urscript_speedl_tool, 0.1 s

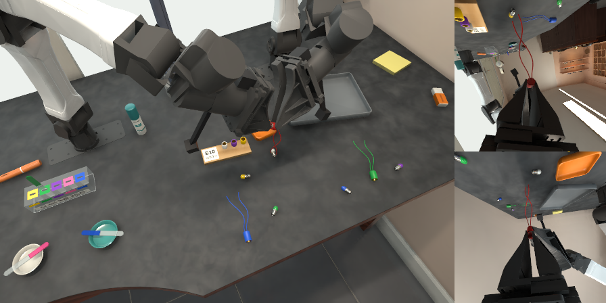R 45 415 348, 80 55 26, -35 6 94, 9. L 73 424 360, -75 24 -61, 50 -39 -77, 13. Camera 574, -5 82 57, 100 6 0

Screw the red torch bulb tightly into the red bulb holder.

speedl(in_tool([-0.001, 0.005, 0.000, -0.03, 0.01, 2.00]), a=5) # right
rq_move(232) # right
speedl(in_tool([0.000, 0.000, 0.000, 0.00, 0.00, 0.00]), a=5) # left
rq_move(225) # left
